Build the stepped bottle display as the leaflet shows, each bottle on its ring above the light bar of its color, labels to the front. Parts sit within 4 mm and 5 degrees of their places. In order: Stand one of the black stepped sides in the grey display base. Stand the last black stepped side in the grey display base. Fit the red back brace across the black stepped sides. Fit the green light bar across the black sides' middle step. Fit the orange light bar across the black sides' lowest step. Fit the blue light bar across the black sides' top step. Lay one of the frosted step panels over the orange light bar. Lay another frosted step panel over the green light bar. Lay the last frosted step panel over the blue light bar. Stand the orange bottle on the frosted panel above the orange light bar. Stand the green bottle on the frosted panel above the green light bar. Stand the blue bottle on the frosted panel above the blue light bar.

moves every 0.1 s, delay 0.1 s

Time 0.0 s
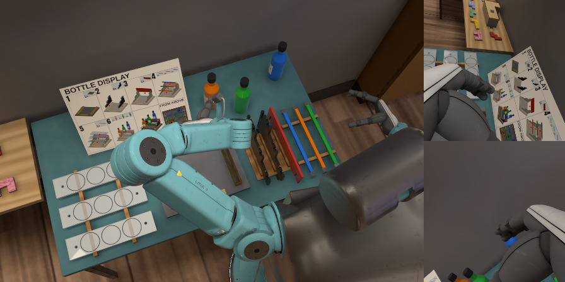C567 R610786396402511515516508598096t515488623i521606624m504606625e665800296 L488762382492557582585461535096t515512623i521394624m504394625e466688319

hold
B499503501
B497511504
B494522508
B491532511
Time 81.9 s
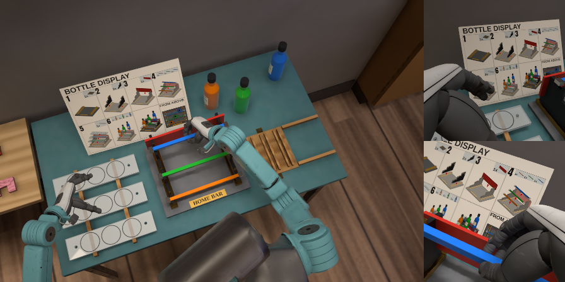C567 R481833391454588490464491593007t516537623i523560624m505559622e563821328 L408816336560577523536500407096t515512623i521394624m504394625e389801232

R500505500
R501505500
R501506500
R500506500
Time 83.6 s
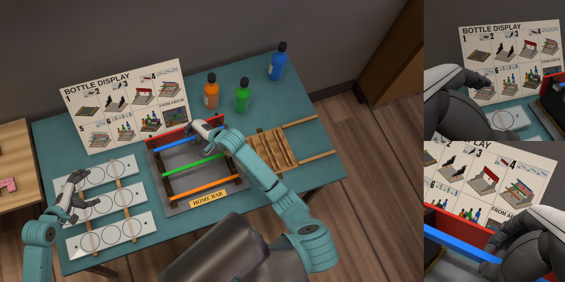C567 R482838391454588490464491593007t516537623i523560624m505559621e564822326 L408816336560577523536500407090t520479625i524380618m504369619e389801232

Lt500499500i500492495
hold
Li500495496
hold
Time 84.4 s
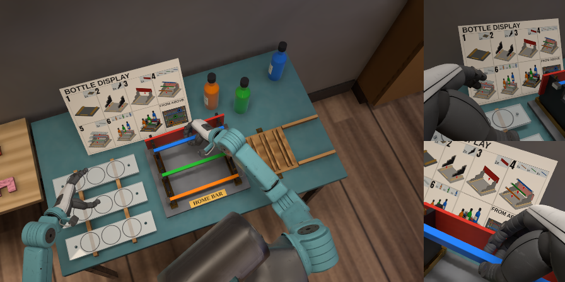C567 R481838391454588490464491593008t516537623i523561623m505560621e564822326 L408817334560577523535500406094t520478625i524371611m504369618e390801231

R500499501 L501523475502504501500
R501492501 L501529470502505501500
R503483501 L502534467502506501500
R507473502 L502537467502506501500
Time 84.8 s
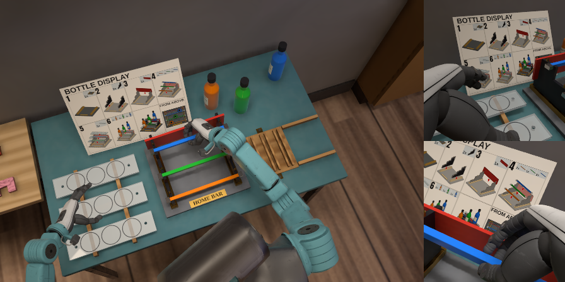C567 R482836391454588490464491593010t516535623i523561624m505561622e564822327 L409827323561577521529503404094t520478625i524371611m504369618e393801220

R514468502500500501500t500498500m500501501 L502537469502505500500
R527470501499500502500t499495501i499501501m500502502 L501536472501505500500
R542476499498500502500t499494501i499502501m500503503 L501535475501504501500
R550481497497500502500i499503501 L501533478501504501500
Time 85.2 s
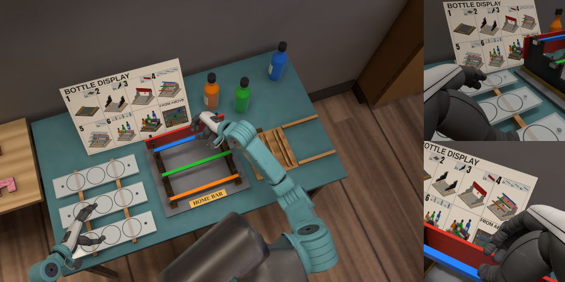C567 R493823392452587490464491593015t516532624i522562624m505562623e571819330 L410845309562576519522507403094t520478625i524371611m504369618e404805208

R553483497497500503500i499502501m500502502 L501529481501504501500
R554486497497500503500t500498501 L501523485
R554487497497499503500 L501516489500502500500
R554488497496499503500 L500509494
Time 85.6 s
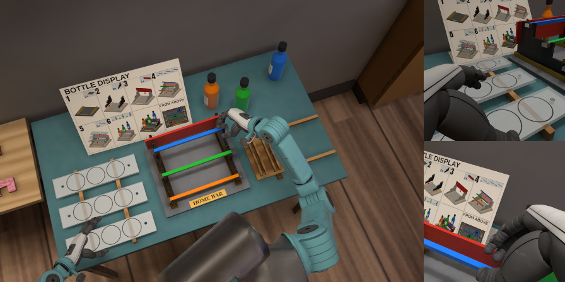C567 R516816390448584486464493593020t515529624i521564625m505564625e588817327 L411855302562577517517508402094t520478625i524371611m504369618e409808205

R555490497496500502500
R554491497497500502500
R553492497497500503500
R551493498497500503500
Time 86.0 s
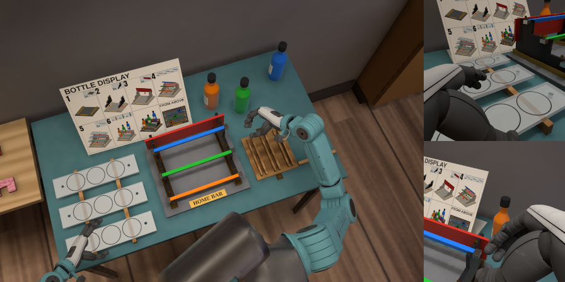C567 R536812389445582483464496593021t515529625i521564625m505564625e599814323 L410855302562577517517508402094t520478625i524371611m504369618e409808205

R549494498497500502500e518494488
R547495497498500502500
R545497497498500502500
R543498498497500502500
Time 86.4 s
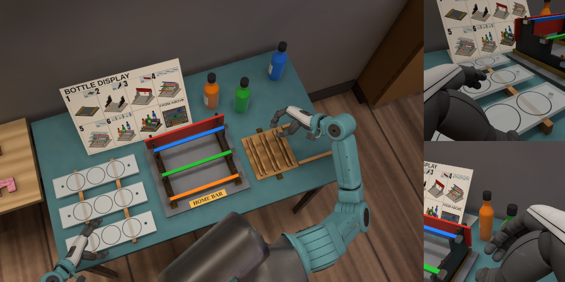C567 R557809388442579480465498594021t515529625i521564625m505564625e607811317 L410855302562577517517508402094t520478625i524371611m504369618e409808205

R540498498497500502500
R532499498
R523499499499500501500
R512500500
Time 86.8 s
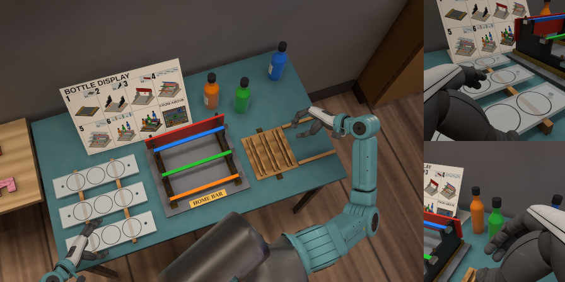C567 R572808388440577478465499594021t515529625i521564625m505564625e612808314 L410855302562577517517508402094t520478625i524371611m504369618e409808205

hold
R500500500
hold
L501501500t500502500
L503507501
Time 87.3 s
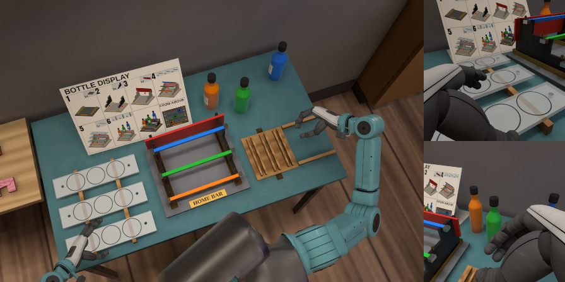C567 R574808388440576477465500594021t515529625i521564625m505564625e613808314 L410855302562577517517508402094t520478625i524371611m504369618e409808205

L505514502
L508521502
L509526502
L509524502
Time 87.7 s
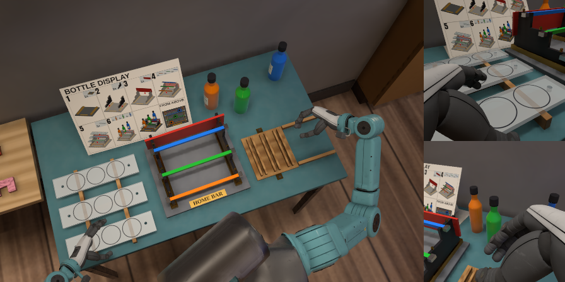C567 R574808388440576477465500594021t515529625i521564625m505564625e613808314 L413864303562576517517508402096t520480625i524371611m504369618e412812207

L507518502501500501500
L504510501
hold
hold
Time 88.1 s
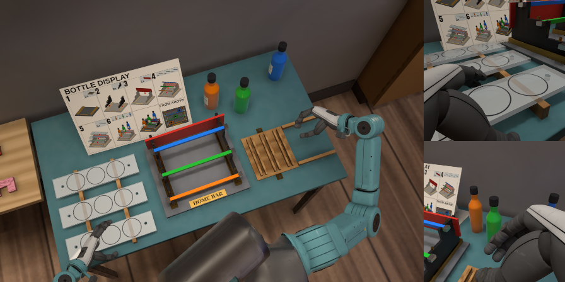C567 R574808388440576477465500594021t515529625i521564625m505564625e613808314 L415869303562577517517509402096t520481625i524371611m504369618e414815208

hold
Lt499507499m500509504
Lt501492499
Lt501484499m500508504
L500500500t501484499m500509504
Lt501484498m500511504
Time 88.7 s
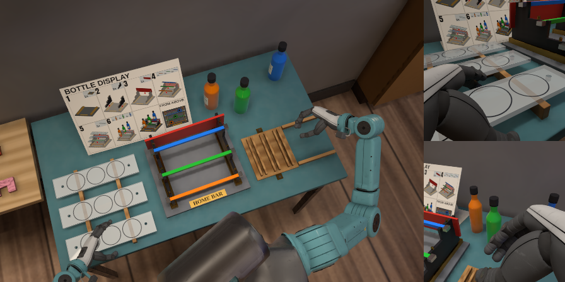C567 R574808388440576477465500594021t515529625i521564625m505564625e613808314 L415869303561577518517509402088t520476624i524371611m504375621e414814208

Lt502484497m500510504
Lt502484496m500508502
Lt501484496
Lt500484495m500506501
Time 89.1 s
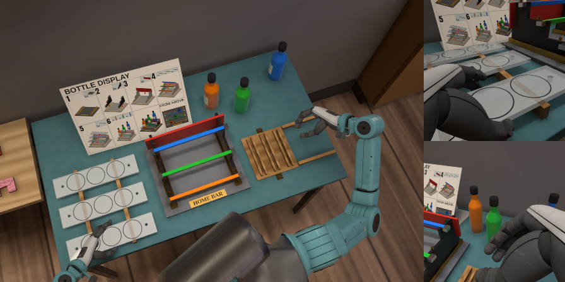C567 R574808388440576477465500594021t515529625i521564625m505564625e613808314 L415869303561577517517509402073t522462624i524371611m504379623e414814208

Lt499484495m501507502
Lt498484495m502509503
Lt497484494
L500498501t497484494m503511504
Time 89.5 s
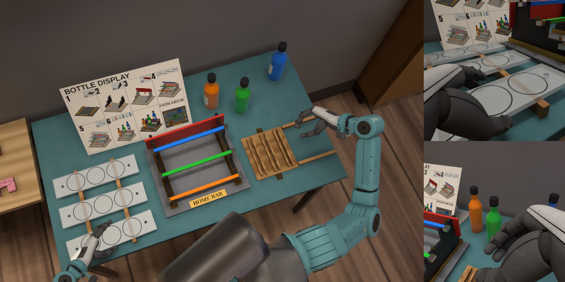C567 R574808388440576477465500594021t515529625i521564625m505564625e613808314 L415869303562577517517509402070t522458624i524371611m503376621e414814208

L500492501
L502484501
L510475504
L519470509500500500500
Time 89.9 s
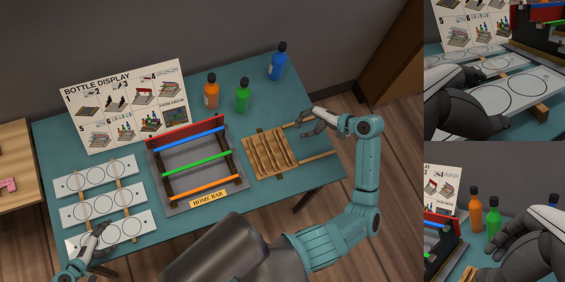C567 R574808388440576477465500594021t515529625i521564625m505564625e613808314 L416864304561577517517508402070t519458624i524371611m504374620e413812206

L529467514
L537469518
L542472520e504509510
L544475521501501499500e510516516
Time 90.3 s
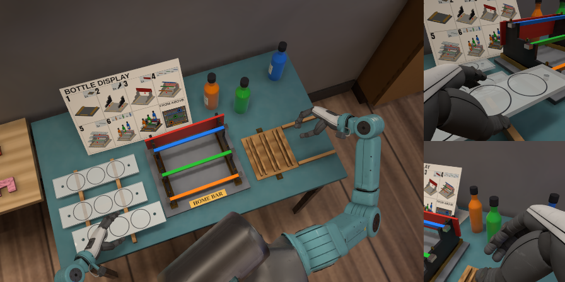C567 R574808388440576477465500594021t515529625i521564625m505564625e613808314 L427853309561577517517508402070t519457624i524371611m504374620e411811207

L545480521e514521520
L546486522e519524524
L548491523e525526527
L549495523500501500500e530524529
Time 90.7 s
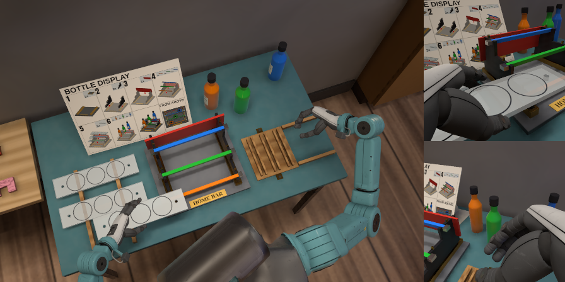C567 R574808388440576477465500594021t515529625i521564625m505564625e613808314 L446845318562577516516508402070t519457624i524371611m504374620e417820215

L548498522e534522529
L548500522501501500500
L548503522
L548504523
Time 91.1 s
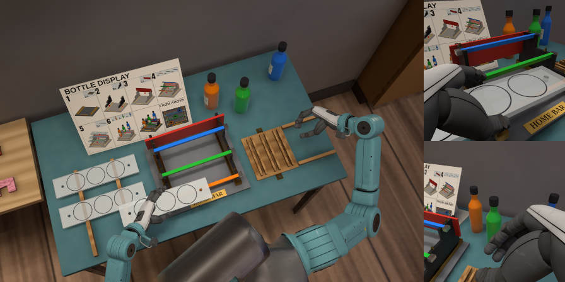C567 R574808388440577477465500594021t515529625i521564625m505564625e613808314 L469844330562577515515508401070t519457624i524371611m504374620e434831230

L548506523501501499500e523508528
L547507522e508504529
L541509521e501501530
L533511520e500499528
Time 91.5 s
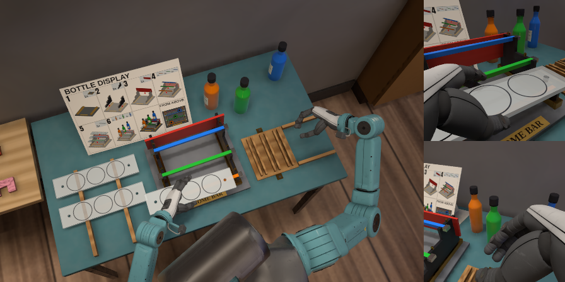C567 R574808388440576477465500594021t515529625i521564625m505564625e613808314 L487847338563576515514508401070t519457624i524371611m504374620e440833240

L519513517e494498523
L505512513e488497517
L498508507
hold
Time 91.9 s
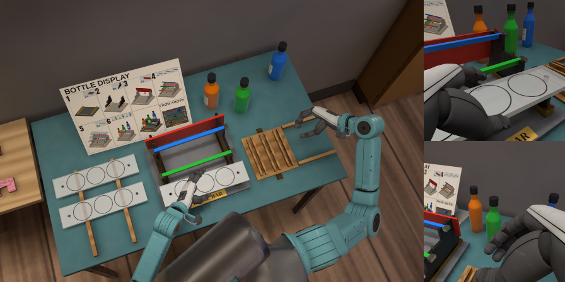C567 R574808388440576477465500594021t515529625i521564625m505564625e613808314 L497852346563576515514508401070t519457624i524371611m504374620e438832250

L499499500
hold
hold
hold
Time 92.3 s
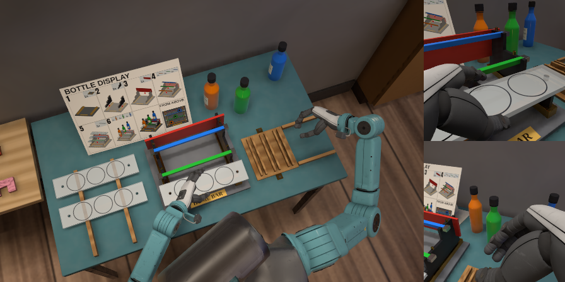C567 R574808388440576477465500594021t515529625i521564625m505564625e613808314 L496852346563576515514508401070t519457624i524371611m504374620e438832250

L499500501
L499501503500500500500
L499502505499499500500e496498506
L499502505499499499500e495498507
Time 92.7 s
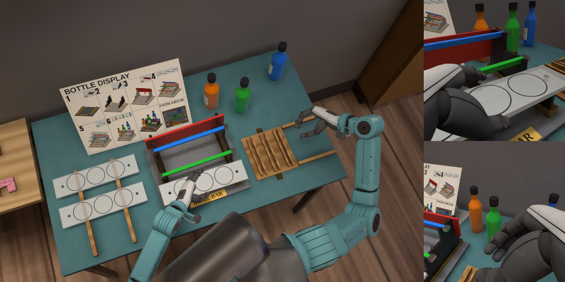C567 R574808388440576477465500594021t515529625i521564625m505564625e613808314 L496853347563576515514508401070t519457624i524371611m504374620e437832252

L498502505499499499500e495498506
L498502505499499499500e496498506
L498502505e497498505
L499501503500499500500e499499503
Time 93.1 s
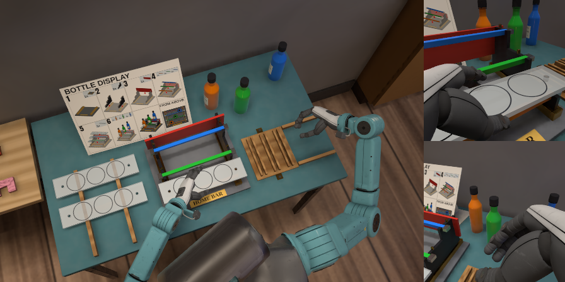C567 R574808388440576477465500594021t515529625i521564625m505564625e613808314 L495854349564576515516506401070t519457624i524371611m504374620e436831254

hold
L500502499
L500504499
L499505500
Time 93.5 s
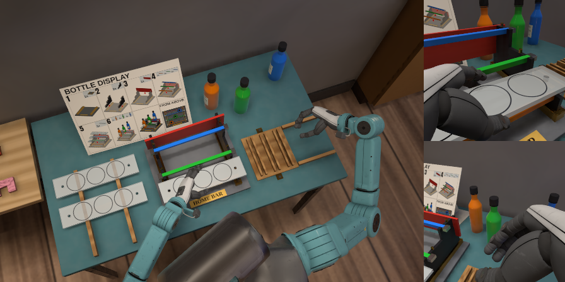C567 R574808388440576477465500594021t515529625i521564625m505564625e613808314 L495855350564576515517505402070t519457624i524371611m504374620e435831254

L499505500
L500505500
L500505500
L500505500
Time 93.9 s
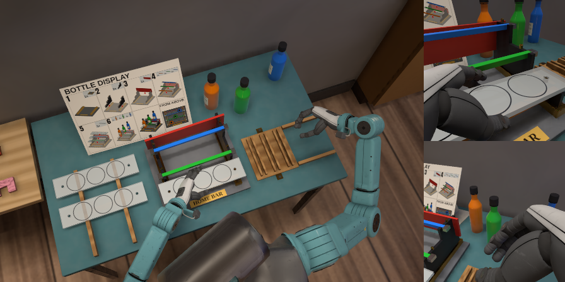C567 R574808388440576477465500594021t515529625i521564625m505564625e613808314 L495857350564576515517505402070t519457624i524371611m504374620e435831254

hold
hold
Lt497506501m500495498
Lt498508500m500493496
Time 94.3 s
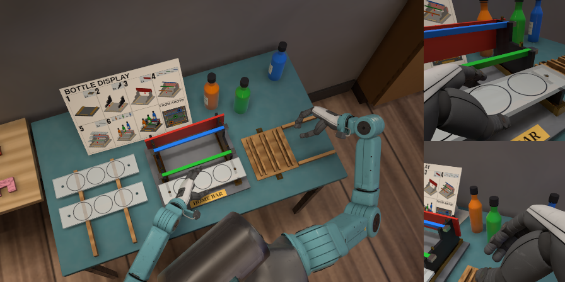C567 R574808388440576477465500594021t515529625i521564625m505564625e613808314 L495858350564576515517506402071t519458624i524371611m504373620e436831254

Lt499508500m500491495
Lt500508500
Lt499511500m500499500
Lt498512501m500503502
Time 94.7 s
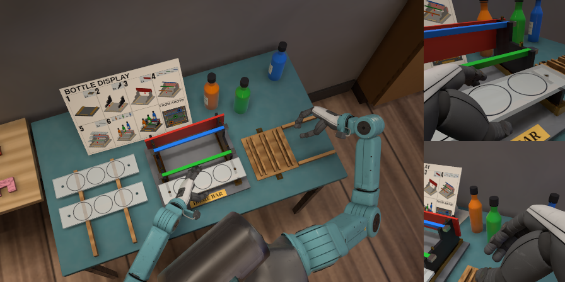C567 R574808388440576477465500594021t515529625i521564625m505564625e613808314 L495858350564576515517506402083t518466624i524371611m504365615e435831254

Lt498510501m500503503
Lm500502502
hold
hold
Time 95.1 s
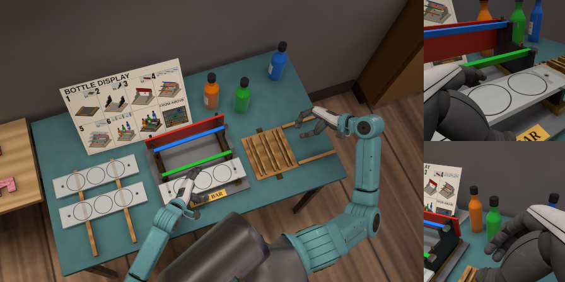C567 R574808388440576477465500594021t515529625i521564625m505564625e613808314 L495858350564576515517506402094t516478625i524371611m504368618e435831254

hold
hold
L501494497t500501500
L502487493t500502500
L502479487
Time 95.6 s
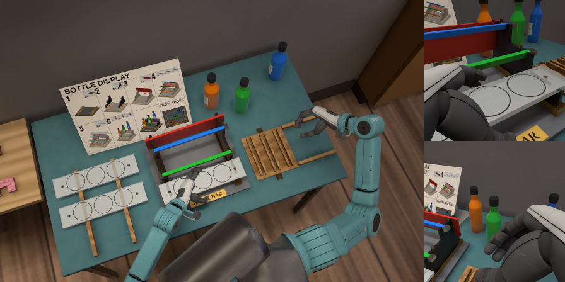C567 R574808388440576477465500594021t515529625i521564625m505564625e613808314 L495857349564576515517506402094t516478625i524371611m504368618e436831253

L498476481
L482481476
L464489474
L454495475t499501500
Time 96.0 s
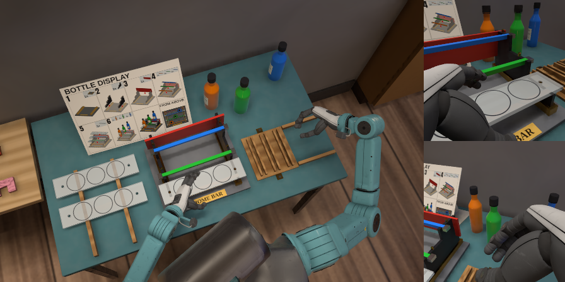C567 R574808388440576477465500594021t515529625i521564625m505564625e613808314 L491848341564576515517506402096t516480625i524371611m504368618e433831247

L451498477500500500500
L450499480
L449500484
L447502487t500501500
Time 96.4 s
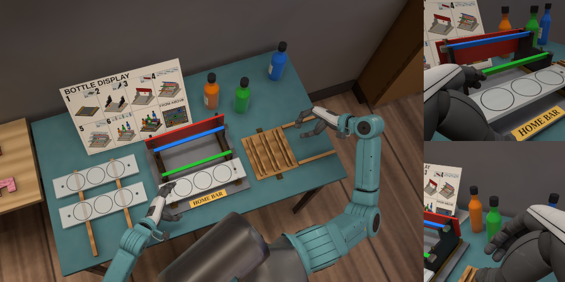C567 R574808388440576477465500594021t515529625i521564625m505564625e613808314 L470847331563576516517506402096t515480625i524371611m504368618e415824235

L446504490500500501500e457463485
L447505493
L448504495
L449505497
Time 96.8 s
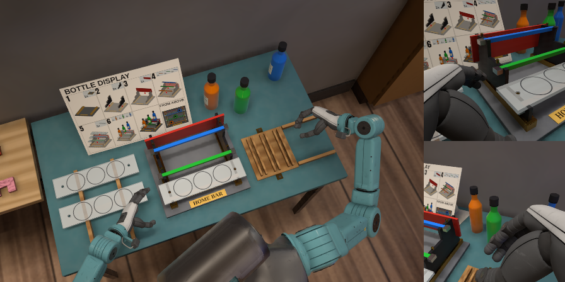C567 R574808388440576477465500594021t515529625i521564625m505564625e613808314 L444849326563576516517506402096t515481625i524371611m504368618e394805227

L451506499
L453506501
L454506502
L456507504500500501500
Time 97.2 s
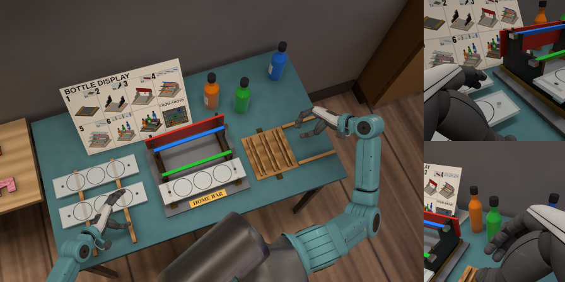C567 R574808388440576477465500594021t515529625i521564625m505564625e613808314 L424852326563576516517506402096t515481625i524371611m504368618e386793228

L459507505501500501500
L462507505
L464507506
L470505505t500501500
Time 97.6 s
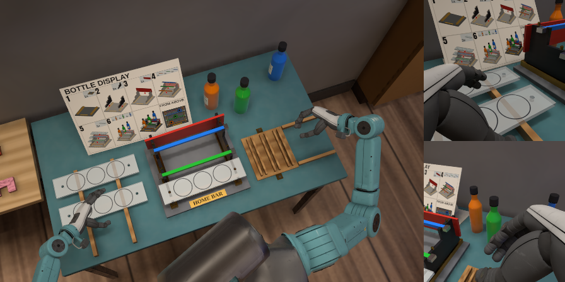C567 R574808388440576477465500594021t515529625i521564625m505564625e613808314 L407854328562577516517507402096t515481625i524371611m504368618e387797230

L479504504
L489502502
hold
hold
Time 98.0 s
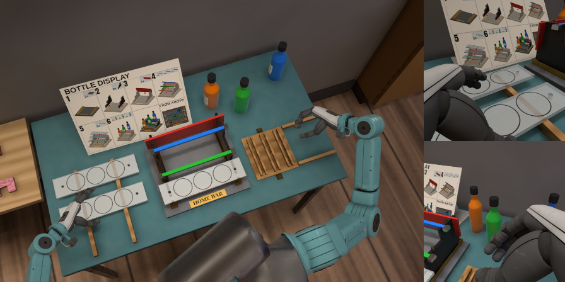C567 R574808388440576477465500594021t515529625i521564625m505564625e613808314 L401855329562577516517507402096t515482625i524371611m504368618e388798232

hold
L502507500
L505515501
L508523501
L510526502501499500500
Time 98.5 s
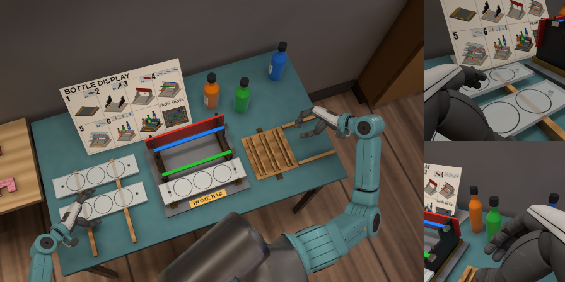C567 R574808388440576477465500594021t515529625i521564625m505564625e613808314 L402858330562577516517507402096t515482625i524371611m504368618e389800232

L509524502
L506518501
L503510500
hold
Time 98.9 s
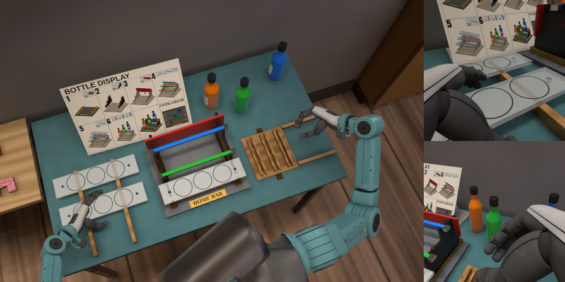C567 R574808388440576477465500594021t515529625i521564625m505564625e613808314 L405868330562577518518508402096t515482625i524371611m504368618e394807234

hold
L500500500
Lt499507499m500507503
Lt499503500m500508504
Lt501484499m500508503
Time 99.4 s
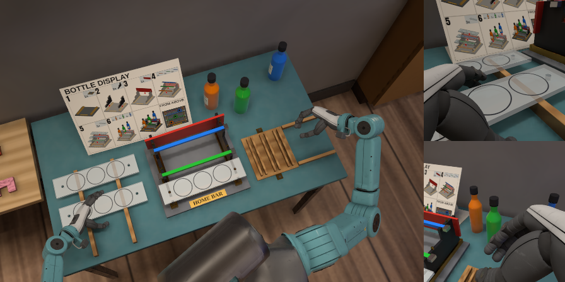C567 R574808388440576477465500594021t515529625i521564625m505564625e613808314 L406869330562577518518508402096t515485625i524371611m504371620e394807234

Lt501484500
Lt501484499m500508503
Lt502484498m500510503
Lt503484497m501511504
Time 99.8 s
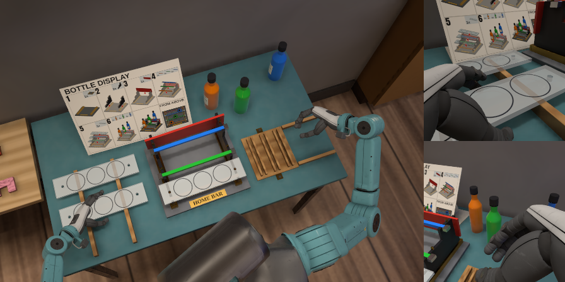C567 R574808388440576477465500594021t515529625i521564625m505564625e613808314 L406869330562577518518508402081t516470624i524371611m504378622e394807234

Lt503485497m501510503
Lt503484496
Lm500510503
Lt503485496
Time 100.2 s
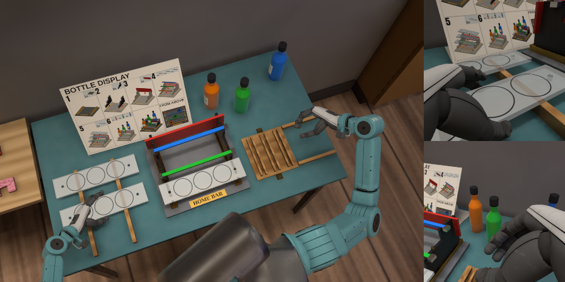C567 R574808388440576477465500594021t515529625i521564625m505564625e613808314 L406869330562577518518508402073t518463624i524371611m505379622e394807234

Lt503485495m499511503
Lt503485495
L500499501t502485495m500511503
L500492501
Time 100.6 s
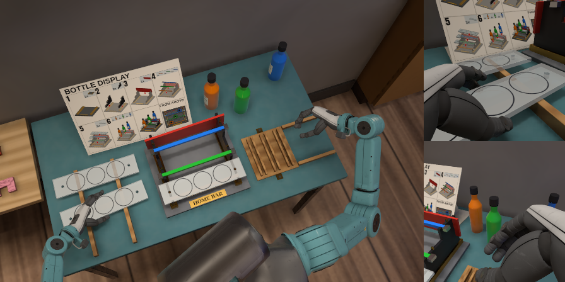C567 R574808388440576477465500594021t515529625i521564625m505564625e613808314 L406869330562577518518508402072t521461624i524371611m503377622e394807234

L502483501
L506470502
L511460504
L517453507
